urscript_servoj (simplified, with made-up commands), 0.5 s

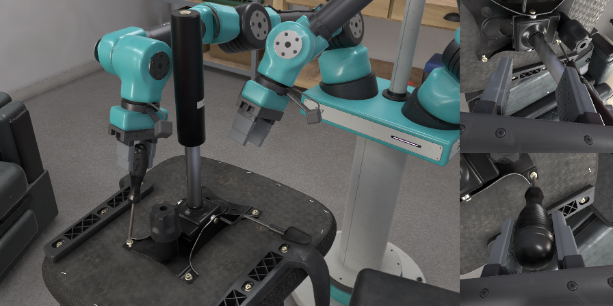R joints -5 73 18 162 -74 -81, 895 -111 972, 28 5 -96, 96 -8 27, 33. L joints -23 42 101 -56 24 -20, 720 16 1000, 47 -13 -87, 88 8 47, 49. Camera 1319 519 1450, -63 -57 -53, -67 74 0
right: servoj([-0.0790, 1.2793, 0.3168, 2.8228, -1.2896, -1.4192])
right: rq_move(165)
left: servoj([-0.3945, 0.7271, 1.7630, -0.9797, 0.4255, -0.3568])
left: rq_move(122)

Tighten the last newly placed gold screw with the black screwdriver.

right: servoj([-0.0772, 1.2846, 0.3097, 2.8172, -1.2998, -0.3921])
right: rq_move(255)
